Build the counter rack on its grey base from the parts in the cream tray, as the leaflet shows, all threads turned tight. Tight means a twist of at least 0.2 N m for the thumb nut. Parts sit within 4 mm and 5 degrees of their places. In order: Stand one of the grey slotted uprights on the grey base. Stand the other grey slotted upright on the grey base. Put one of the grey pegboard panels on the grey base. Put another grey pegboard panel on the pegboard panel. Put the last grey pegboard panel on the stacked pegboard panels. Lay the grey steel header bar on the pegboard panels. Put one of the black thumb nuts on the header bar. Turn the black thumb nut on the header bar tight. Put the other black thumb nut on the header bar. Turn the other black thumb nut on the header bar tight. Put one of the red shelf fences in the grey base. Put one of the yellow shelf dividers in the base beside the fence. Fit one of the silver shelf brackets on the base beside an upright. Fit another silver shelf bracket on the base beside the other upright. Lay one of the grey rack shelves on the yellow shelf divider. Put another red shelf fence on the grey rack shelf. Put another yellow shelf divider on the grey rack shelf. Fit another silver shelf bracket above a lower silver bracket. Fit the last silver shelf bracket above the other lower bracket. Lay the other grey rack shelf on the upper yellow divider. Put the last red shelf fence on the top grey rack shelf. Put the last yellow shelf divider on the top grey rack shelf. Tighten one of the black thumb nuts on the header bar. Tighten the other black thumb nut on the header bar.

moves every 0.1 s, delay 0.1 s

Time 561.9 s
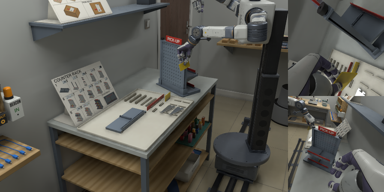C524 R614569837518591463420491441013t515533624i524561625m507561625r490540566l478539559e695564886 L564626671485597479552489415000t515460624i524447625m506447625r490457556l479461553e645569610

L537462531504512494500
L537464534504512494500
L536466537504512494500
L534471542504511495500e487493505
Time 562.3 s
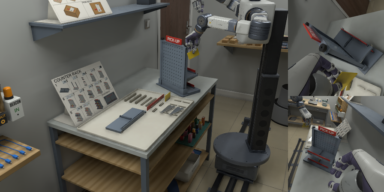C524 R614569837518591463420491441013t515533624i524561625m507561625r490540566l478539559e695564886 L578611683489598485537490408000t515460624i524447625m506447625r490457556l479461553e647567609

Re502498500 L530478546504510496500e481493508
L523489551504508499500e474495512
L516500554503505501500e467498515
L505513554503502504500
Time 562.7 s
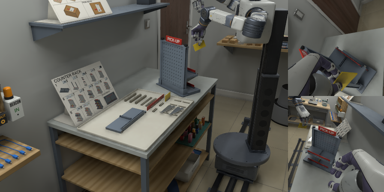C524 R614569837518591463420491441013t515533624i524561625m507561625r490540566l478539559e695564886 L589604702491599491525494403000t515460624i524447625m506447625r490457556l479461553e641565612

L495523551502499506500
L487533546501496508500
L480538542500493510500
L475543537499491512500
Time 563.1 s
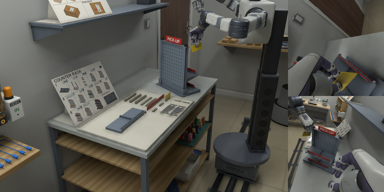C524 R614569837518591463420491441013t515533624i524561625m507561625r490540566l478539559e695564886 L586615723481598492528497404000t515460624i524447625m506447625r490457556l479461553e621568624

L471544533499489513500
L469544529498488513500
L469542526498488513500
L471539522497489512500e480531534
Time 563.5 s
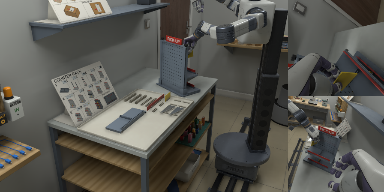C524 R614569837518591463420491441013t515533624i524561625m507561625r490540566l478539559e695564886 L575630734469594487541500409000t515460624i524447625m506447625r490457556l479461553e612577634

L474535518498489511500e485527530
L479530513498491509500
L484527508498493507500
L489523504
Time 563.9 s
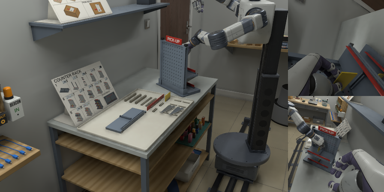C524 R614569837518591463420491441013t515533624i524561625m507561625r490540566l478539559e695564886 L566643741459589479552504415000t515460624i524447625m506447625r490457556l479461553e605587647

L494520501499498502500
L497514500
L499509500
hold
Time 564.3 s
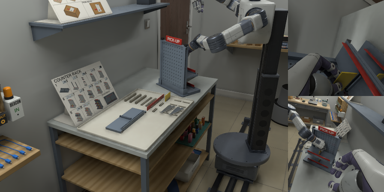C524 R614569837518591463420491441013t515533624i524561625m507561625r490540566l478539559e695564886 L564650742458588477554504416000t515460624i524447625m506447625r490457556l479461553e605593650

L500502500
hold
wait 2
L500500500500500502500
L501500500499499504500
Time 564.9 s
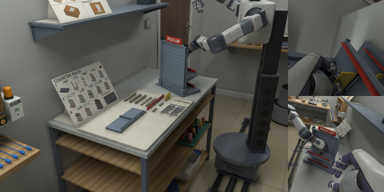C524 R614569837518591463420491441013t515533624i524561625m507561625r490540566l478539559e695564886 L563650742457588477554504416000t515460624i524447625m506447625r490457556l479461553e605593650

L501501500498499504500
L501502501498500503500
L500504501499500502500
L500506500
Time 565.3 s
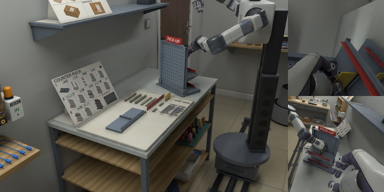C524 R614569837518591463420491441013t515533624i524561625m507561625r490540566l478539559e695564886 L564651742454585475554505416000t515460624i524447625m506447625r490457556l479461553e605595651

L500505500
L501503500
L501501501501500499500
L500501500501500498500
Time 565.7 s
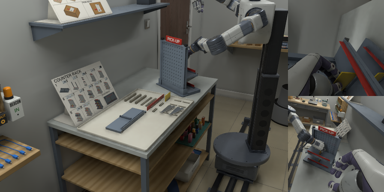C524 R614569837518591463420491441013t515533624i524561625m507561625r490540566l478539559e695564886 L564652742453585475554506416000t515460624i524447625m506447625r490457556l479461553e605596652

L499501499502500497500
L499501499502500497500
L499502499502500498500
L499503499
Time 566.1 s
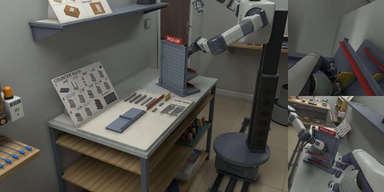C524 R614569837518591463420491441013t515533624i524561625m507561625r490540566l478539559e695564886 L564653742456587477554506416000t515460624i524447625m506447625r490457556l479461553e606596651

L499505499
L499505500
L500505500
hold
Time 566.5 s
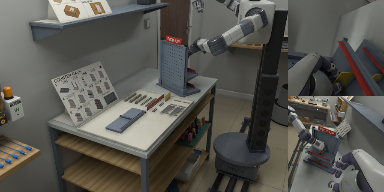C524 R614569837518591463420491441013t515533624i524561625m507561625r490540566l478539559e695564886 L563655741456587478554506416000t515460624i524447625m506447625r490457556l479461553e606596650

hold
Lt502487495i498507497m500506497l500501501
Lt501496499i499502499m500502499
Lt500501500i500499500m500499500l500499500
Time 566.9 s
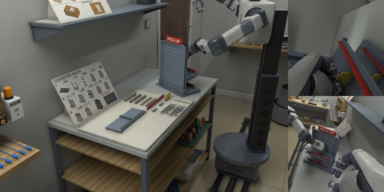C524 R614569837518591463420491441013t515533624i524561625m507561625r490540566l478539559e695564886 L563655741456587478554506416000t515460624i524447625m506447625r490457556l479462554e606597650

Lt500503500i500497500m500497500l500499499
Lt500505500i500495500m500495500
hold
L499500500t500502500i500495500m500496500r500501502l501500502
Lt500501500r500501503
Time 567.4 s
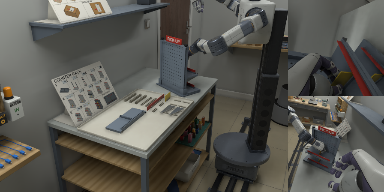C524 R614569837518591463420491441013t515533624i524561625m507561625r490540566l478539559e695564886 L563655741456587478554506416008t514465624i524443625m506442625r490457556l478461553e606597650

Lr500502506l500499504
Lt501501500r500501504l500500503
Lr500503504l500500503
Lt500501501r500502504
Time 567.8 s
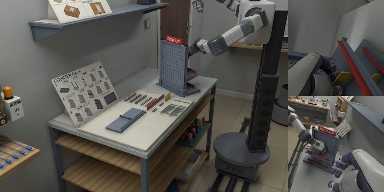C524 R614569837518591463420491441013t515533624i524561625m507561625r490540566l478539559e695564886 L563655741456587478554506416011t515466624i524439625m506440625r490459561l478461557e606597651

Ll501500502
hold
Lr500499501
Lr500499501
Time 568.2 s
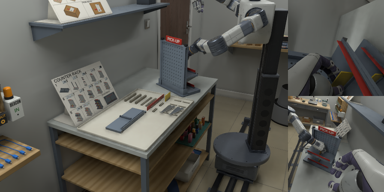C524 R614569837518591463420491441013t515533624i524561625m507561625r490540566l478539559e695564886 L563655741456587478554506416012t515467625i524439625m506440625r490461565l479461559e606597651

L500499500t500508500i500492501m501491501
L500497500t500515500i500485501m501484501
L500493500i500487500e497492499
L500487499m500493500e497490498
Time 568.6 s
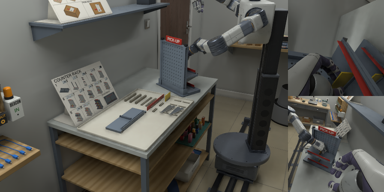C524 R614569837518591463420491441013t515533624i524561625m507561625r490540566l478539559e695564886 L563655741456587478554506416027t515474625i524432626m506431626r490460566l479461559e606597650

L501482499500501500500e497488497
L504479497499503500500
L509478495497506500500
L515479491495510500500
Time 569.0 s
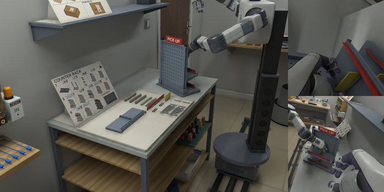C524 R614569837518591463420491441013t515533624i524561625m507561625r490540566l478539559e695564886 L564649741456587478553506415042t515482625i524425625m507425626r490460566l479461559e605592649

L519482487494513500500
L522486482493516499500
L523489479492518498500
L523492476492519498500
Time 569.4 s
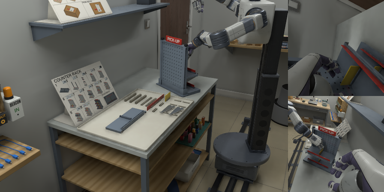C524 R614569837518591463420491441013t515533624i524561625m507561625r490540566l478539559e695564886 L570641736452585479538499408042t515482625i524425625m507425626r490460566l479461559e607585642

L522496473492519497500
L521499470493518496500
L520502468493518495500e524478473
L519505467493518494500e524477475
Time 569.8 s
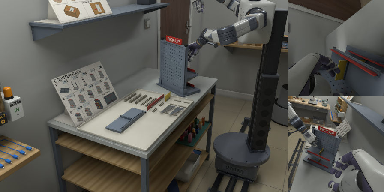C524 R614569837518591463420491441013t515533624i524561625m507561625r490540566l478539559e695564886 L579639726450585483513488402042t515482625i524425625m507425626r490460566l479461559e615577631

L517507465492518494500
L517509464493519494500
L517511463493519493500
L516514462494518493500
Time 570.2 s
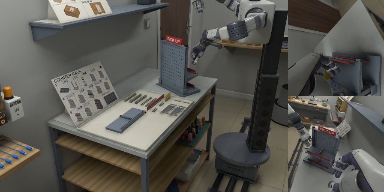C524 R614569837518591463420491441013t515533624i524561625m507561625r490540566l478539559e695564886 L586642712453587486488478403042t515482625i524425625m507425626r490460566l479461559e625569621

L515516462494518492500
L515518462494518492500
L516518462495519492500
L516520462496519492500
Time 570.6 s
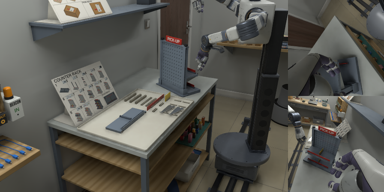C524 R614569837518591463420491441013t515533624i524561625m507561625r490540566l478539559e695564886 L593648698459591490462473411042t515482625i524425625m507425626r490460566l479461559e635568615

L516522462496519491500
L515523462496518491500
L515524464496518491500
L513522468496516492500
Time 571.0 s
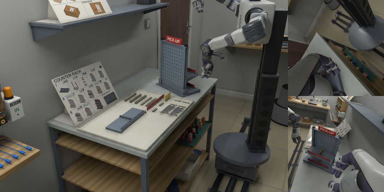C524 R614569837518591463420491441013t515533624i524561625m507561625r490540566l478539559e695564886 L600656683468594495439475425042t515482625i524425625m507425626r490460566l479461559e642569612

L511519473497514493500
L508513481498510495500e498498500
L505508488499506497500
L502504495
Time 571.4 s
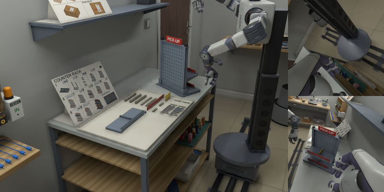C524 R614569837518591463420491441013t515533624i524561625m507561625r490540566l478539559e695564886 L605664672476597497423479439042t515482625i524425625m507425626r490460566l479461559e643570611

hold
hold
hold
B500501499
B502506492
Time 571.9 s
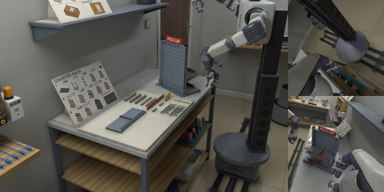C524 R614569837518591463420491441013t515533624i524561625m507561625r490540566l478539559e695564886 L605665670477597497422479441042t515482625i524425625m507425626r490460566l479461559e642570611

B507515481
L499500499 B511526468
B514536457
B516544447
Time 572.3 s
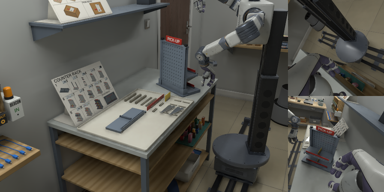C524 R617569836515591461416491446013t515533624i524561625m507561625r490540566l478539559e699564881 L597664670476597498418479447042t515482625i524425625m507425626r490460566l479461559e632570609

B517552438
B516558432
B515564427
B512566426
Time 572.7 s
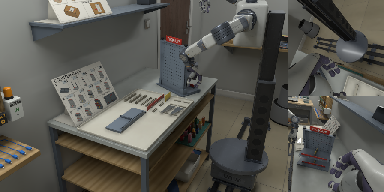C524 R625569828507591460408491463013t515533624i524561625m507561625r490540566l478539559e714564858 L574665669477597502410479463042t515482625i524425625m507425626r490460566l479461559e600570603

B508567426
B504565427
B500562431
B497556437
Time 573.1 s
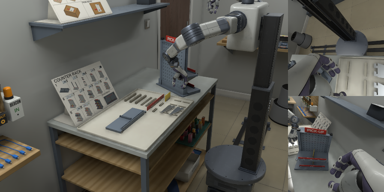C524 R638569810498591459401491487013t515533624i524561625m507561625r490540566l478539559e733564815 L550665669478597508403479486042t515482625i524425625m507425626r490460566l479461559e554570599

B495549444
B494539454
B495530464
B496520476
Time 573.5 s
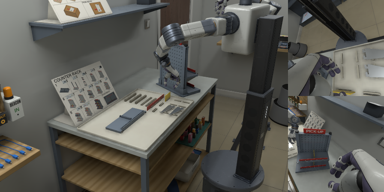C524 R646569798492591460400491500013t515533624i524561625m507561625r490540566l478539559e740564793 L540665670479597511402479499042t515482625i524425625m507425626r490460566l479461559e537570600

B497510488
hold
hold
hold
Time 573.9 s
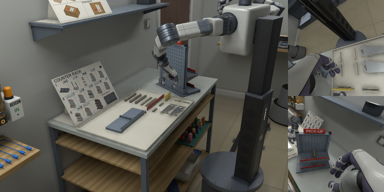C524 R648569795491591460400491503013t515533624i524561625m507561625r490540566l478539559e742564784 L538665670480597512402479502042t515482625i524425625m507425626r490460566l479461559e531570601

hold
hold
hold
hold
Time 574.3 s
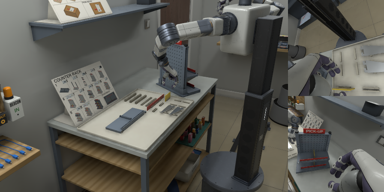C524 R648569796491591460400491503013t515533624i524561625m507561625r490540566l478539559e742564785 L538665671480597512402479502042t515482625i524425625m507425626r490460566l479461559e531570601

hold
L499502497499502500500
L498506493498504499500
L497512485497508497500
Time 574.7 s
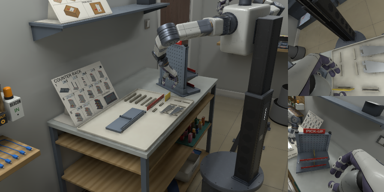C524 R648569796491591460400491503013t515533624i524561625m507561625r490540566l478539559e742564785 L538665670480597511402479504042t515482625i524425625m507425626r490460566l479461559e531570601

L496517478496512496500
L494523471494515495500
L494527469493517494500
L495529468493518493500
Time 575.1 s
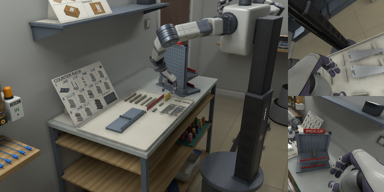C524 R648569795491591460400491503013t515533624i524561625m507561625r490540566l478539559e742564785 L536673661487599508403486521042t515482625i524425625m507425626r490460566l479461559e530571603

L496528469494518493500e496513511
L497525473495516494500
L498521478496513495500
L498514485497509496500
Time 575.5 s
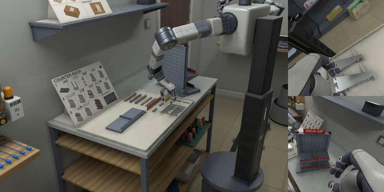C524 R648569796491591460400491503013t515533624i524561625m507561625r490540566l478539559e742564785 L535683649497600502410497544042t515482625i524425625m507425626r490460566l479461559e528576607

L499508492498505498500
L500504497
hold
L500500499500500500500
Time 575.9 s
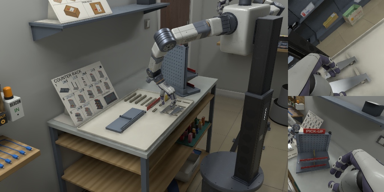C524 R648569796491591460400491503013t515533624i524561625m507561625r490540566l478539559e742564785 L535686646500600500413500549042t515482625i524425625m507425626r490460566l479461559e527578610

hold
L500500500
L500502501
L500505501
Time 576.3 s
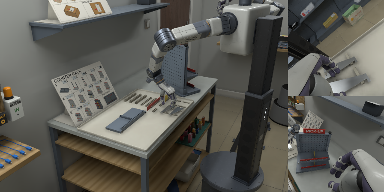C524 R648569796491591460400491503013t515533624i524561625m507561625r490540566l478539559e742564785 L535687646500600500413500549042t515482625i524425625m507425626r490460566l479461559e527578610

L500508500
L500512500
L500514500
L500513500
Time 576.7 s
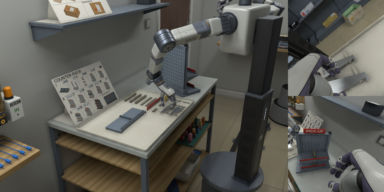C524 R648569796491591460400491503013t515533624i524561625m507561625r490540566l478539559e742564785 L535690646500600500413500549042t515482625i524425625m507425626r490460566l479461559e527580611

L500510501
L500507500
L500505500
hold
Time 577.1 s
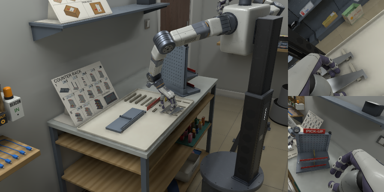C524 R648569796491591460400491503013t515533624i524561625m507561625r490540566l478539559e742564785 L535694646500600500413500549042t515482625i524425625m507425626r490460566l479461559e527582614

hold
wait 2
Lt500494500i500505500m500505500
hold
Lt500494500i500505500m500505500
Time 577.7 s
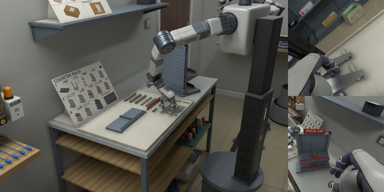C524 R648569796491591460400491503013t515533624i524561625m507561625r490540566l478539559e742564785 L535694646500600500413500549041t515482625i524426625m507425625r490460566l479461559e527582614

Lt500494500i500505500m500505500
Lt500493499i500505500m500505500
Lt500493499i500505500m500505500
Lt500497499i500505500m500503500
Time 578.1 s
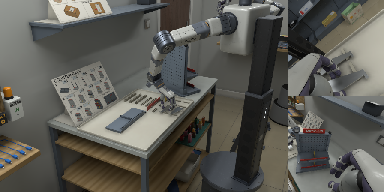C524 R648569796491591460400491503013t515533624i524561625m507561625r490540566l478539559e742564785 L535694646499600501413499549032t515479625i524433625m507432626r490460566l479461559e527582614

Li500505500m500500499
Li500506500
Lt500498500i500506500
Lt500495499i499502499m500502499
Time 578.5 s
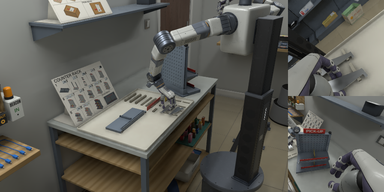C524 R648569796491591460400491503013t515533624i524561625m507561625r490540566l478539559e742564785 L535694646500600500413500549029t515479624i524437626m507433625r490460566l479461559e527582614

Lt501488498i499504498m500505499r500500498l500500498
Lt502481496i498507497m499508498r500500497
Lt502481496i498509497r500500497l501500497
Lm499508498r500500497
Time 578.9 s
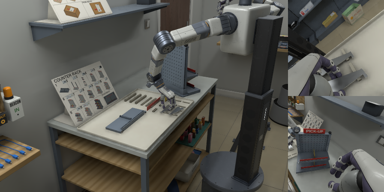C524 R648569796491591460400491503013t515533624i524561625m507561625r490540566l478539559e742564785 L535694646500600500413500549026t515477624i524438625m506434625r490460563l479461558e527582614

L500502499r500500497l501499497
Lr500500497
hold
Lr500499497l500500498
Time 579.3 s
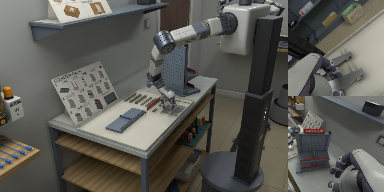C524 R648569796491591460400491503013t515533624i524561625m507561625r490540566l478539559e742564785 L535694646500600500413500549026t515477624i523438625m506434625r490460560l479460554e527582614

hold
L500499499
L500496500r499499498l500499498
L500490500t501485497i499508498m500506498
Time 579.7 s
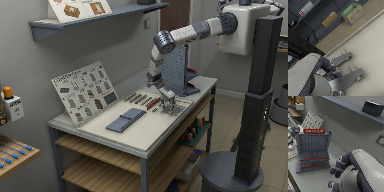C524 R648569796491591460400491503013t515533624i524561625m507561625r490540566l478539559e742564785 L535693646500600500413500549026t515477624i523438625m506434625r491459558l479460553e527582614

L500485501t501487497i500506498m500505498
L500486501r500498499l500499499
L500490501
L500495500
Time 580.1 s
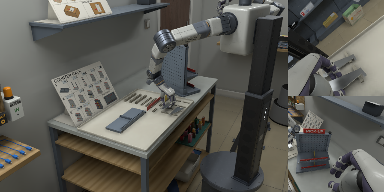C524 R648569796491591460400491503013t515533624i524561625m507561625r490540566l478539559e742564785 L535689646500600500413500549026t515477624i524438625m506434625r490457556l478458551e527580611

hold
hold
hold
Lm500506497l501501502
hold
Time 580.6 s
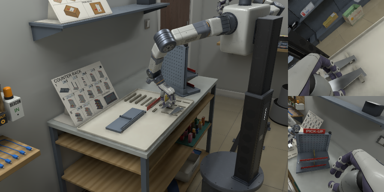C524 R648569796491591460400491503013t515533624i524561625m507561625r490540566l478539559e742564785 L535688646500600500413500549026t515477624i524438625m506434625r490457556l478458551e527579610

Lm500506498
Ll501501501
hold
Ll501501501
